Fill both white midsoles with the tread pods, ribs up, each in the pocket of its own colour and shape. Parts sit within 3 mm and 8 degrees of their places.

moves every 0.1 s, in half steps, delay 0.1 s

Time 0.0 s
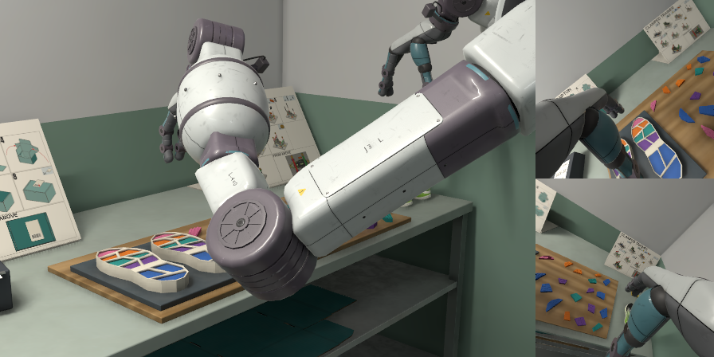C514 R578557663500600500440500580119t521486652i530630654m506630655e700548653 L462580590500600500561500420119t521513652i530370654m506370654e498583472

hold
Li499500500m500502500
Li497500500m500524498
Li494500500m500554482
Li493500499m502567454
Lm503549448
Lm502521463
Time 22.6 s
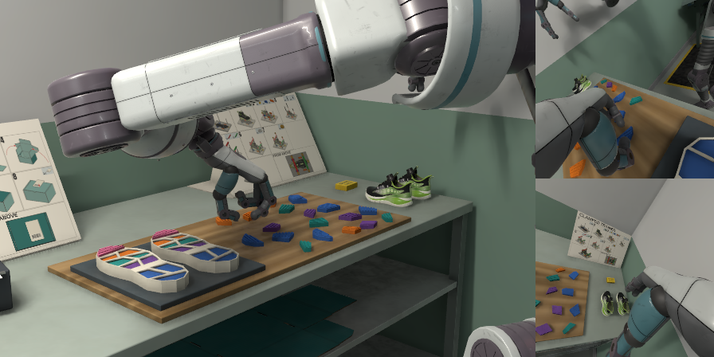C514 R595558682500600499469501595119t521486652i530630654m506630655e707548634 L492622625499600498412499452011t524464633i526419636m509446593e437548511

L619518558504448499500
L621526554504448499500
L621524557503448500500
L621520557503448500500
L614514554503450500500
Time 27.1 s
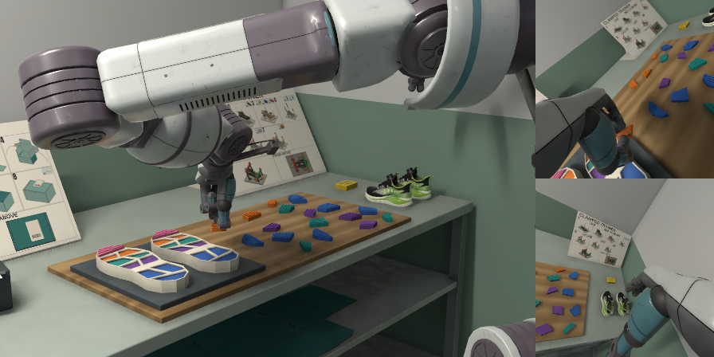C514 R595557682500600500469500595119t521486652i530630654m506630655e707548634 L466621607500600500543500410005t524461634i527427636m509444578e434533480

L385500437498470501500
L385500437498472501500
L385500437500472500500
L393500441500472500500
L402500446498474501500
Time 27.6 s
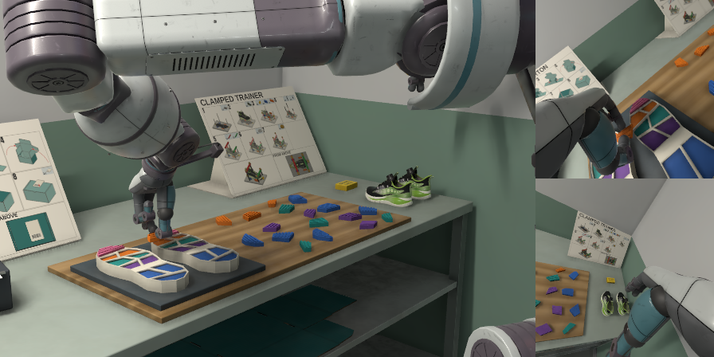C514 R595557682500600500469500595119t521486652i530630654m506630655e707548634 L436621591501600500565500424005t524461634i527427636m509444578e435514468

L418500454498480501500
L435502464500484503500
L456506475500488503500
L474510485500492500500
L487506492
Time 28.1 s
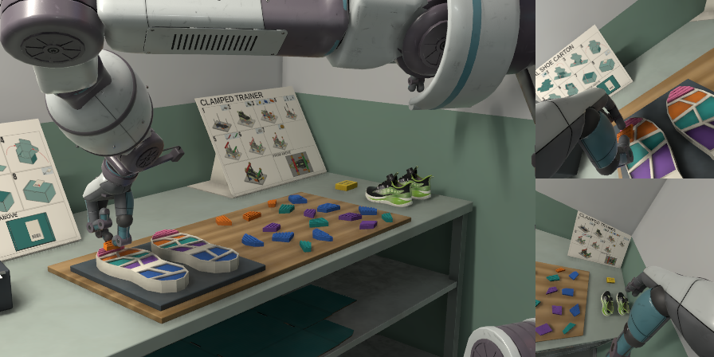C514 R595557682500600500469500595119t521486652i530630654m506630655e707548634 L421622582500600500574500433005t524461634i527427636m509444578e436508465

hold
L500500500
hold
hold
L500508503
L500516503
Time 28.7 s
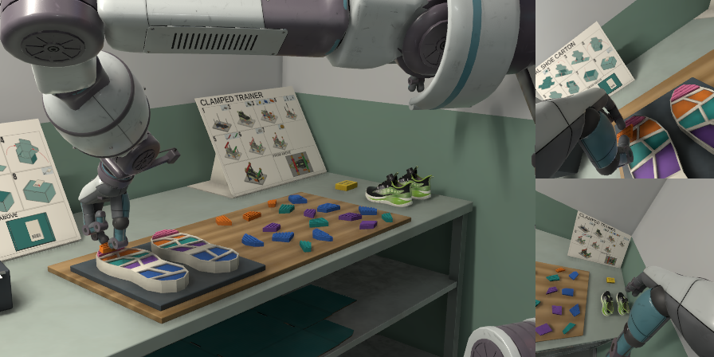C514 R595557682500600500469500595119t521486652i530630654m506630655e707548634 L420623582500600500575500433005t524461634i527427636m509444578e436508465

L500518503
L498514501
L500510500
L502508499t501495498i501504498
Lt500498499i500501499
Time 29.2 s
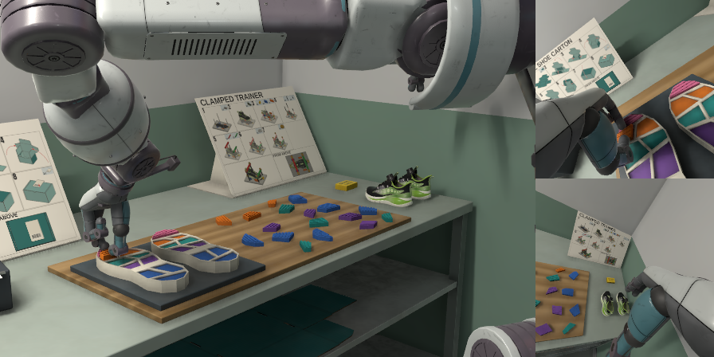C514 R595557682500600500469500595119t521486652i530630654m506630655e707548634 L420626582500600500575500433005t524461634i527427636m509444578e436511466

L500502500t500501500i500499500
hold
Lt500502500i500499500
Li500498500
Lt500503500i499496500
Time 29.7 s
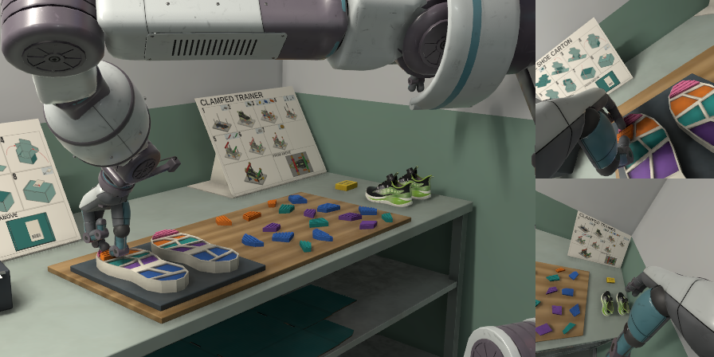C514 R595557682500600500469500595119t521486652i530630654m506630655e707548634 L420626582500600500575500433007t524462634i527426635m509444578e436511466

Li499495501
Lt500501500i499495501
hold
Li499497501
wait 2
L498490501
L500480503t500501500i499496500m500500501
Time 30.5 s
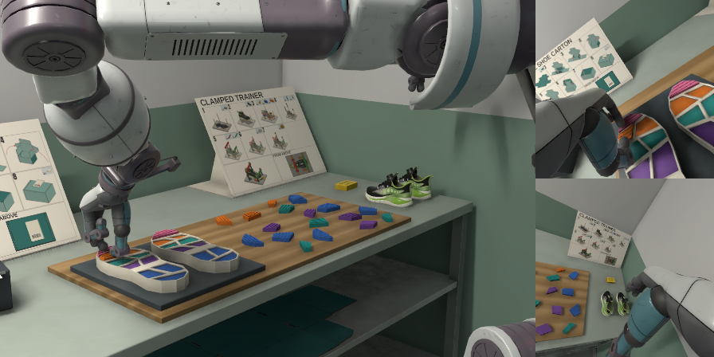C514 R595557682500600500469500595119t521486652i530630654m506630655e707548634 L420626582500600500575500433011t524464634i526421636m509444578e436510466

L506472511500498500500t500504500i499494500m500501507
L516474521i499496499m500502509
L529484541500498500500i500498499m500502509
L542496559500496500500m500500507
L556502581500496500500m500500505
